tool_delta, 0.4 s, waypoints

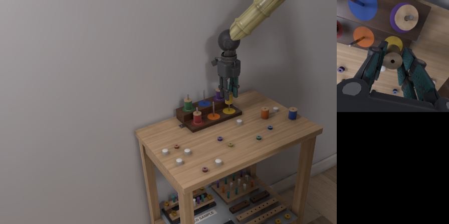R 199 671 1275, 1 100 0, 88 0 47, 31. Base. Camera 776, -4 50 86, 100 8 0

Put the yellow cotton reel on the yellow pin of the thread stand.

R500500538500500500494 B500500500
